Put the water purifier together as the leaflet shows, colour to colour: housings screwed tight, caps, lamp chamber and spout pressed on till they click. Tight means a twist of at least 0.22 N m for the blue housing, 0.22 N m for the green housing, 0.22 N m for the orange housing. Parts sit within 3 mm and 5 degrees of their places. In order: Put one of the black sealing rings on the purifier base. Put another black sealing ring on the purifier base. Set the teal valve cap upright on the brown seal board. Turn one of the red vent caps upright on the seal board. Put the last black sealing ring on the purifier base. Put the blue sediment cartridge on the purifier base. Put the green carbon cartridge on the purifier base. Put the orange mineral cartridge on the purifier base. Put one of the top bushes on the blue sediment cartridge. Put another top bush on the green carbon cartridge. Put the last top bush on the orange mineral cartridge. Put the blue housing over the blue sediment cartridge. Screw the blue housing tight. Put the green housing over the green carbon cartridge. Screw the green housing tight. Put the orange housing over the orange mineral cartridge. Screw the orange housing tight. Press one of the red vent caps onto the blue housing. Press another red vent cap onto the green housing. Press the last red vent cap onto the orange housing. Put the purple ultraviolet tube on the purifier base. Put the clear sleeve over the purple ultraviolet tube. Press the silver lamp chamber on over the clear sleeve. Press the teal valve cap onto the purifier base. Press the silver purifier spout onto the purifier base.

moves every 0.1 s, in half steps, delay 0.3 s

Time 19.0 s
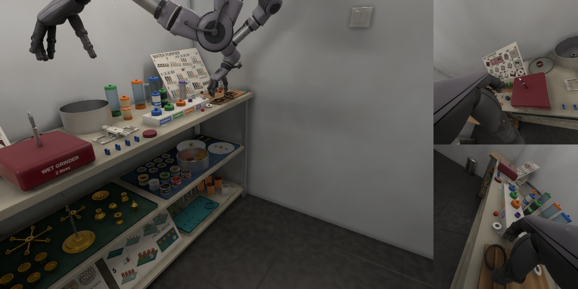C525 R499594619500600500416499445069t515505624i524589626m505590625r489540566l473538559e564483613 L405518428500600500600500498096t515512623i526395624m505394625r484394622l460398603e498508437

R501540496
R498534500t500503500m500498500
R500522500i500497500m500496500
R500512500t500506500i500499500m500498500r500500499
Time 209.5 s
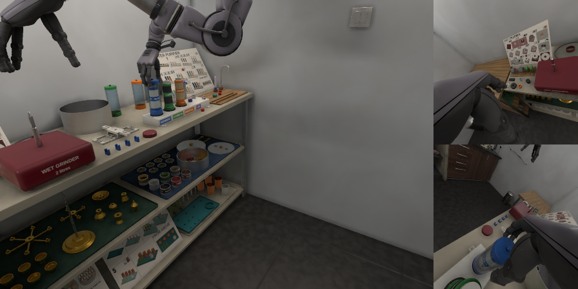C525 R426560547499600501476501403072t515504625i524590625m505590625r489540566l473537559e511504580 L411518389500600500598500518096t515512623i526395624m505394625r484394622l460398603e501508417

R500500500500490500500t500511500i499489500m500489500
R500500500t500505500i500499500m500499500
Rt500502500i500499500m500499499
R501500503500502500500t500508499i500497500m500497499r500500497l500501498
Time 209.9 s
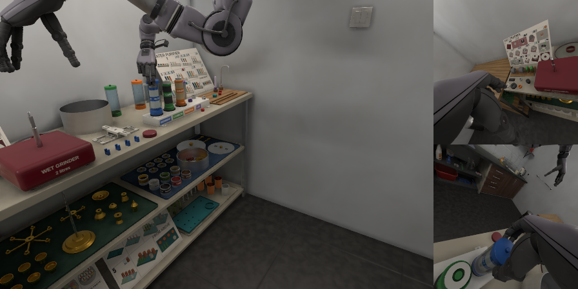C525 R426560547499600500508500400055t515512625i524582625m505582626r489540566l473537559e501505577 L411518389500600500598500518096t515512623i526395624m505394625r484394622l460398603e501508417

R500500500500516500500t500512498i499492499m500493498l500500497
R500500500500534500500r500500497
R499500502500564500500t501513498i499490499m500490498r500500497l500500498
R499500502500588500500l500500498
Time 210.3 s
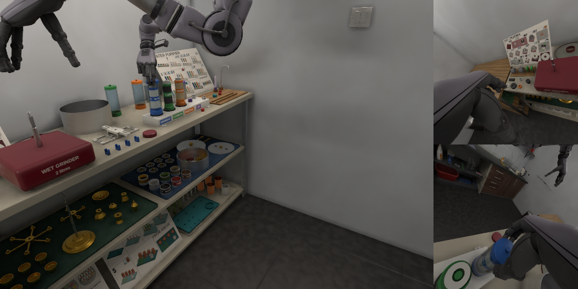C525 R426560547499600500507500400053t515514624i524581625m505582625r489540564l473538558e501505577 L411518389500600500598500518096t515512623i526395624m505394625r484394622l460398603e501508416

R499500502502602501500r500500497l500500498
R499500502502606501500r500501497l500500498
R500500504501604503500
R500502504501606503500m500491499r500501497l500501498
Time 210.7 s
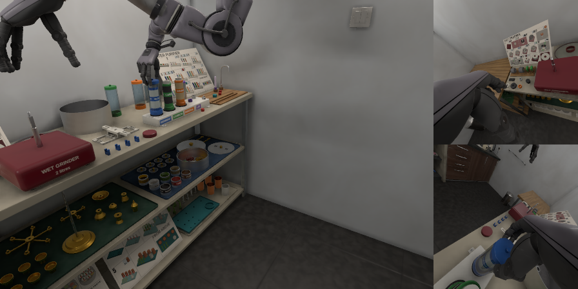C525 R426560546500600500458500409052t515514624i524581625m505582625r489540561l473538555e511504581 L411518389500600500598500518096t515512623i526395624m505394625r484394622l460398603e501508416

R500502504502604501500
R500500504503604499500
R502502505503606499500r500501499l500501499
R502502505504606500500
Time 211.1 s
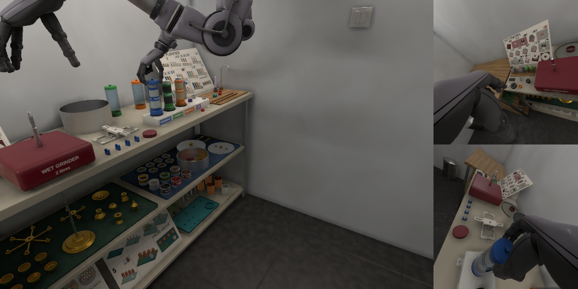C525 R426560546500600500407500462052t516514624i524581625m505581625r488541557l473538553e527508569 L411518389500600500598500518096t515512623i526395624m505394625r484394622l460398603e501508416

R502502505504604500500t497513498r500501499l500501499
R503502503503606499500
R504502506503604497500
R505502504503600497500t498511499i500493499m500494499l500501500
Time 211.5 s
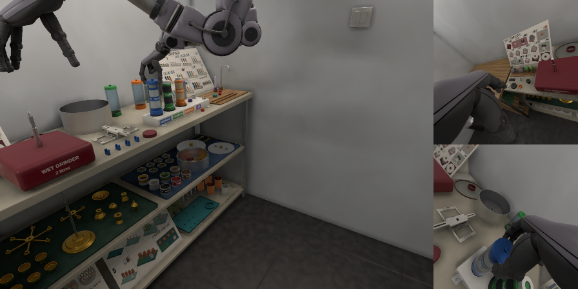C525 R426560546500600499407500537052t518514624i524581625m505580625r488542556l472539552e531514543 L411518389500600500598500518096t515512623i526395624m505394625r484394622l460398603e501508416

R505502504503564497500t499504500i500498500m500498500l500501500
R505502504501528498500t501500500i500501500m500501500l500499500
R507502505501494498500i500502500l500499500
R506502502501468498500t500501500m500502500
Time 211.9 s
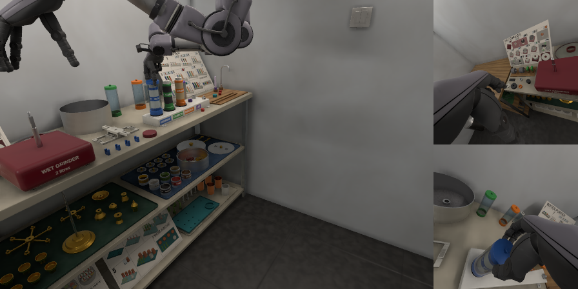C525 R426560546500600500453500588052t517513624i523580625m505580625r488543555l472540551e521515527 L411518389500600500598500518096t515512623i526395624m505394625r484394622l460398603e501508417

R502502501501436498500t499500500i500502500m500502500
R499502502499412497500t499498500i500503500m500504500
R501500503498400499500t498493500i501507500m500507500r500499503l500499502
R502500501500396500500t498492500i501507500m500508500r500499505l500499505
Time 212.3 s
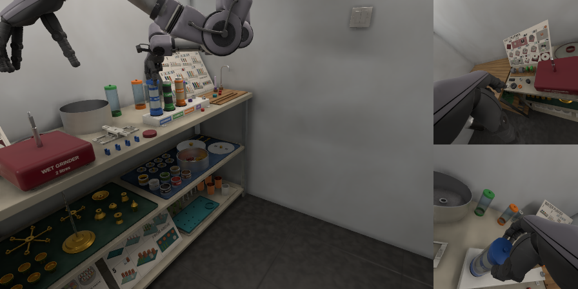C525 R426560547500600501446500584055t518511624i524582625m505581625r488543555l472539551e521515526 L411518389500600500598500518096t515512623i526395624m505394625r484394622l460398603e501508416

R501500498499400502500t498494500r500499505
R498498499497398501500t499498500r500499506l500499505
R499498502498396499500r500499505l500499504
R500498500498396499500r500499504
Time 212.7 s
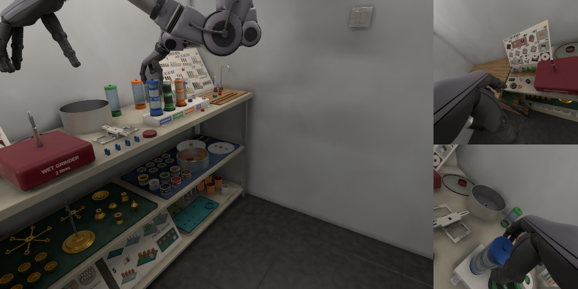C525 R426560547501600502404500530070t516504624i524589625m505589625r488542559l473538554e530514539 L411518389500600500598500518096t515512623i526395624m505394625r484394622l460398603e501508416

R501500498497398501500
R500498500497398501500r500500501
R500498500498396499500r500500501
R498496499496398498500
